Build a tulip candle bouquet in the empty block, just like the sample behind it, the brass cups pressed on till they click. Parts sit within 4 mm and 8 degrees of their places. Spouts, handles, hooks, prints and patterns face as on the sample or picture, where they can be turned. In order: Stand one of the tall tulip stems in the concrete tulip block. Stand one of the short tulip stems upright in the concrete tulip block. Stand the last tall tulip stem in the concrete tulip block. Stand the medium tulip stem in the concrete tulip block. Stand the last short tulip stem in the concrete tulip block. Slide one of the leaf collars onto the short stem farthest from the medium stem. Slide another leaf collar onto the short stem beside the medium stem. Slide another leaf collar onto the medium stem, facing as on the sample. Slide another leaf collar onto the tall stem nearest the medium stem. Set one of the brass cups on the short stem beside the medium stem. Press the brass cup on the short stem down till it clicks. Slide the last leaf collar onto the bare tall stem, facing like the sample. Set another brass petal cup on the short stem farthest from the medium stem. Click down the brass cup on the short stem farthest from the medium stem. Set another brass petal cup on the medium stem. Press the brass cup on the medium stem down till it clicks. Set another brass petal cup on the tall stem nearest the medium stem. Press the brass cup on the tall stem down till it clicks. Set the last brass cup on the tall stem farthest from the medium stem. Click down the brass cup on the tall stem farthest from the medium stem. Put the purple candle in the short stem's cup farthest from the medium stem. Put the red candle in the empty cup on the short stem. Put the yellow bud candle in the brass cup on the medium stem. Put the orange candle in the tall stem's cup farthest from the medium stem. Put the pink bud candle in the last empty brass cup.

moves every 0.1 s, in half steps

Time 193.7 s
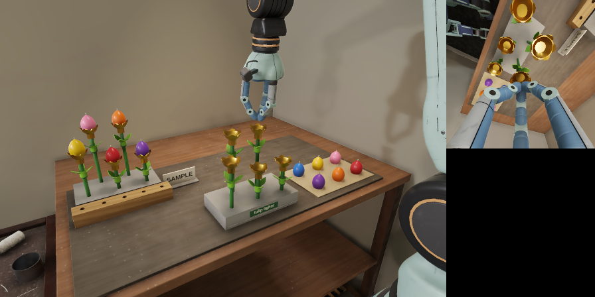C524 R523556415496600508452491587000t500494647i507504647m494505647e561469336

R517476502t500488500i509505500m491505500
R539482506499498498500t500476500i519511500m480511500
R567506512496496497500t500475500i521512500m478512500
R585530516496496497500
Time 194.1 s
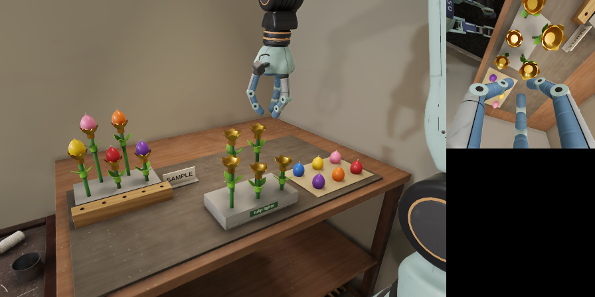C524 R531554417496600507450493586034t500473647i521512647m480512647e563468335

R590544516496496497500
R587550515498494496500t500498500
R587556515498494496500t500501500i501500500m499500500
R582564514498494496500t500501500
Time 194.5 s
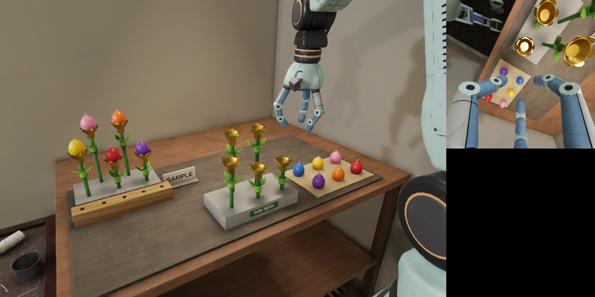C524 R551565420497600504447495584051t500466647i529517646m471517647e563469338

R575570513498496496500
R564580509498498496500
R552586509498498496500
R535586506496498497500
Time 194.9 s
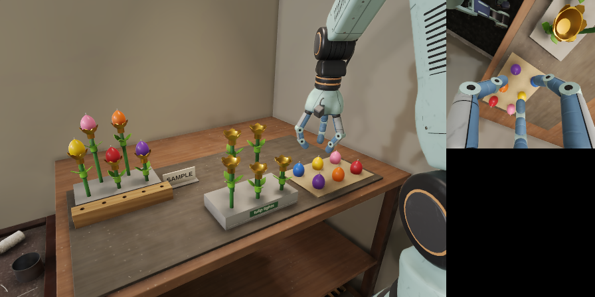C524 R564580422499600502445497583051t500467647i529517646m471517647e564471349

R520580503
R507564501499500498500
R502546499
R500526500
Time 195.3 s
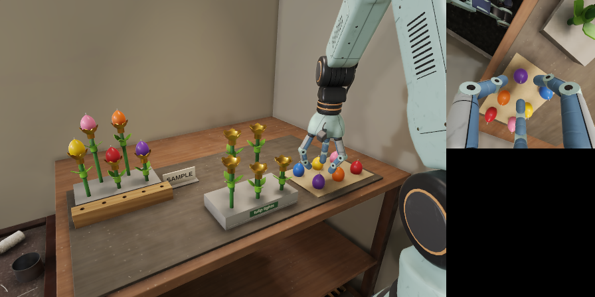C524 R568596423500600500444500583050t500467647i529517646m471517647e564475359

R500510500
hold
hold
R500502500
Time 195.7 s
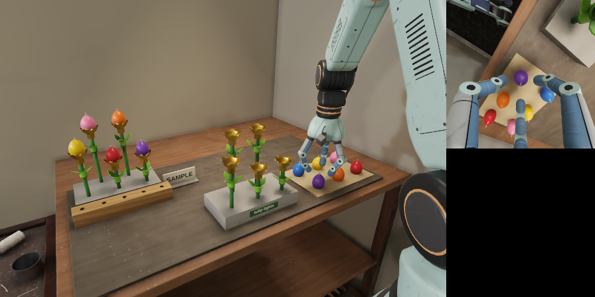C524 R568598423500600501444500583050t500467647i529517646m471517647e564476359

R500518500
R500534500
R500544500
R500542500t500506500i495497500m505497500
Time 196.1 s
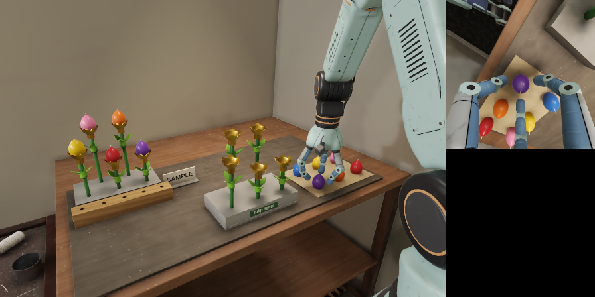C524 R568605423500600500444500583050t500467647i529517646m471517647e564478364

R500528500t500512500i490494500m511494500
R500512500t500512500i490494500
R500502500t500502499i498499499m503498499
Rt500505498i494497498m506496497
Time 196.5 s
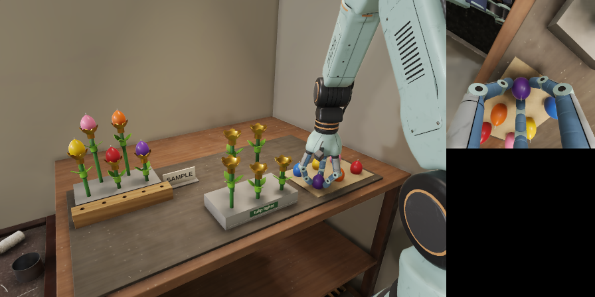C524 R568608423500600501444500583032t500477647i521512647m479512647e564479366

Rt500508497i490494496m510494495
Rt500509497i489494496m511494495
R500500500
hold
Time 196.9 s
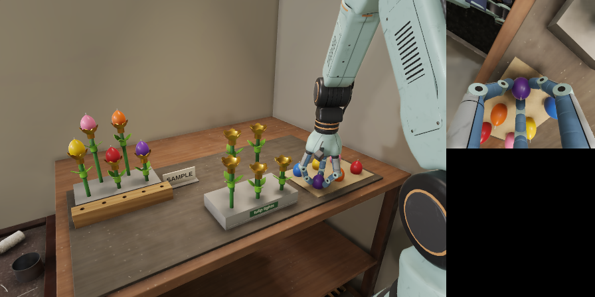C524 R568608423500600501444499583029t500478646i520512646m481511646e564479366

R500496500
R500478500
R497454499
R490430494500498500500
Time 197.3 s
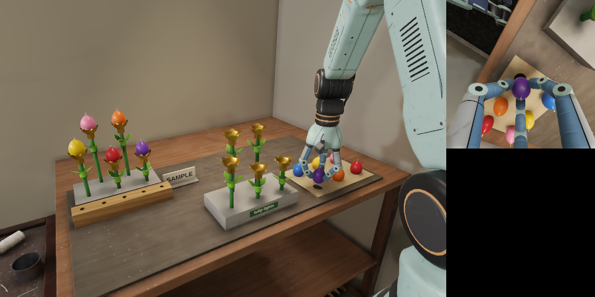C524 R567601423500600501444499583029t500478646i520512646m481511646e564477363

R478416489499496498500
R464412483499492498500
R451414476500488500500
R442418472500484500500
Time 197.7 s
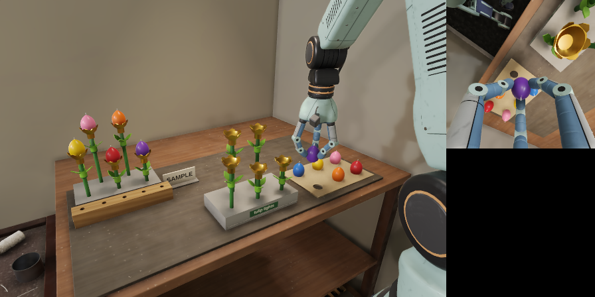C524 R559582418501600501438499579029t500478646i520512646m481511646e563471348

R438422467498482501500
R432428466498480501500
R429436465500480500500
R435462466498482501500
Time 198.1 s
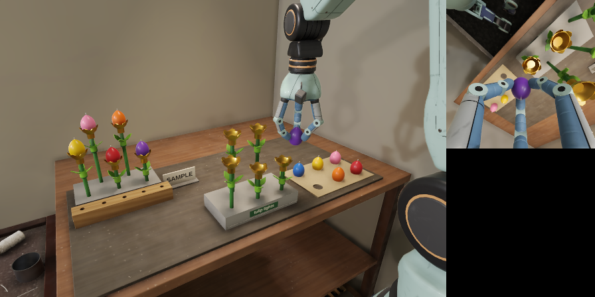C524 R544567410501600502427500569029t500478646i520512646m481511646e563468334

R445490473498488501500
R467514485498494501500
R488526495
R500520500
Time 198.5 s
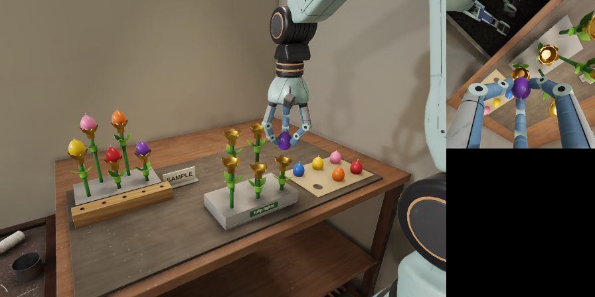C524 R538570408501600500425500566029t500478646i520512646m481511646e563468334

hold
R500500500
hold
R500502500
R499516498
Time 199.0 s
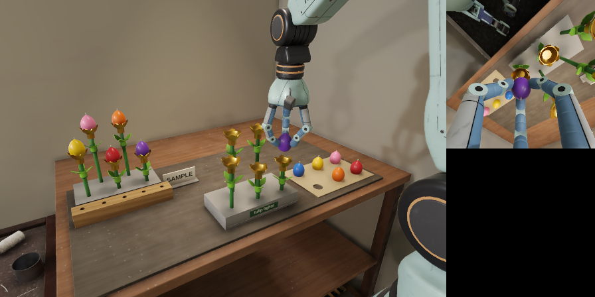C524 R538571408501600500425500566029t500478646i520512646m481511646e563468334

R499532498i491493495m510495496
R499536498
R500532500
R500524500
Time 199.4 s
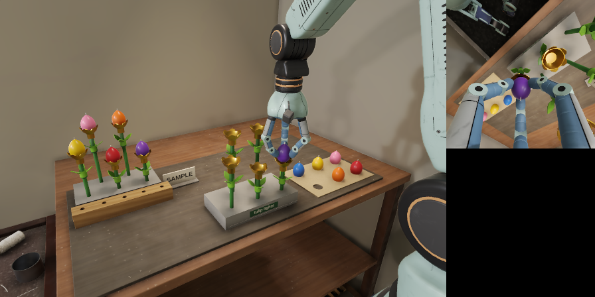C524 R538578407501600500425500566029t500478646i520511646m481511646e562469338

R500518500
R500510500
hold
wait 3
Rt500504498i494497498m505497498
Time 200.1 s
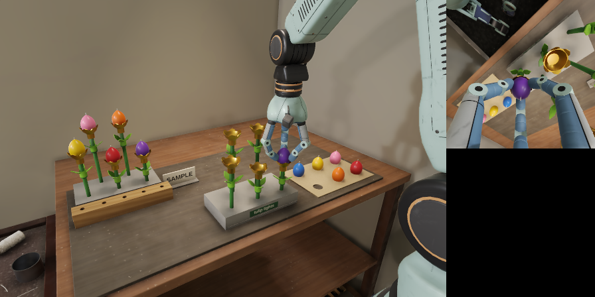C524 R538580407500600500425500566029t500478646i520511646m481511646e561469339

R500498500t500501500i499500500m501500500
Rt500498500i502501500m498501500
Rt500496500i504502500m497502500
Rt500490500i508504500m492505500
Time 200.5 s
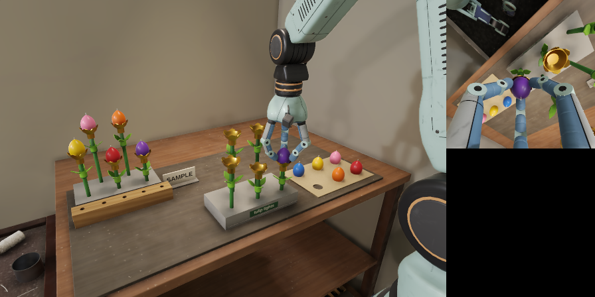C524 R538580407500600500425500566033t500476646i522512646m479512646e561469339

R500496500t500490500i507504500m492505500
R502476499
R505454502
R519436510500506500500
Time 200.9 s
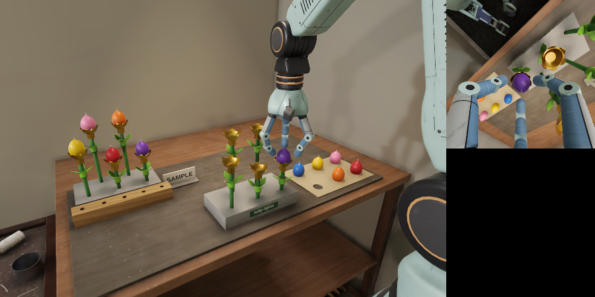C524 R538574407500600501425500566050t500466646i528516646m472517646e562468336

R536430522500516500500
R554452530500526500500t500503499i496498499m504497499
R566480535500532500500t500499500i501501500m499500500
R566500535500536500500t500503500i496498500m503498500
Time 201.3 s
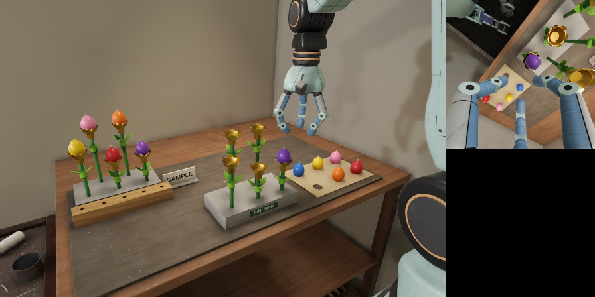C524 R549564413500600501437499578047t500468646i527515646m473516646e564468334

R561510534500538500500t500498501i501501501m498501501
R554516530502538499500t500502500i497498500m503498500
R551518528501536497500t500499501i502501501m499501501
R550520526501536497500
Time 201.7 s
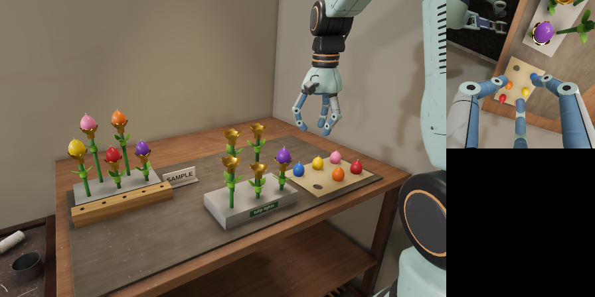C524 R562567420500600501462499592046t500468646i526515646m473515646e564469340

R550522526500538500500
R548522527500536500500
R548522527502536499500
R548524527502538499500
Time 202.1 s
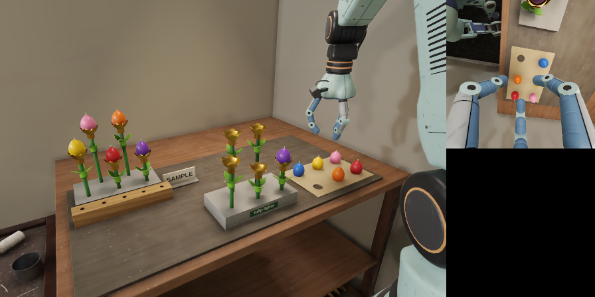C524 R573572426500600501489499599049t500467647i528516647m472516647e566471348

R550522526500536500500
R551524528500536500500
R551526528502538499500
R553528528501538497500
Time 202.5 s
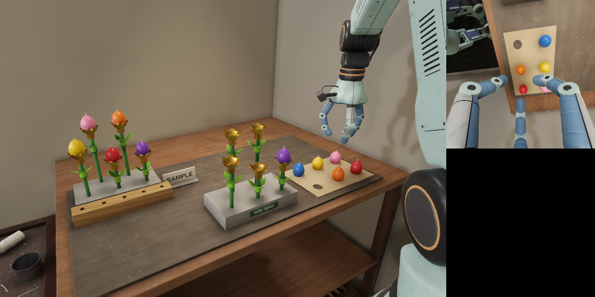C524 R584577432500600501518499598050t500467647i528516647m472516647e569474356

R559530530499536498500
R563538534500536500500
R567546537502536499500
R557556531502526499500
